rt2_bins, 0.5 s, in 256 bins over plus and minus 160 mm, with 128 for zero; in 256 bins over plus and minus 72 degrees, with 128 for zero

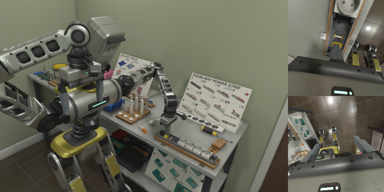R 282 -193 471, 0 0 -100, 0 -100 0, 110. L 262 364 54, 0 0 -100, 3 -100 0, 0. Base. Camera 775 -523 793, -55 70 -45, 77 64 5

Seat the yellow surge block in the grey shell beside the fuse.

0 128 128 128 128 128 128 0 128 128 131 128 128 128 254 128 128 128
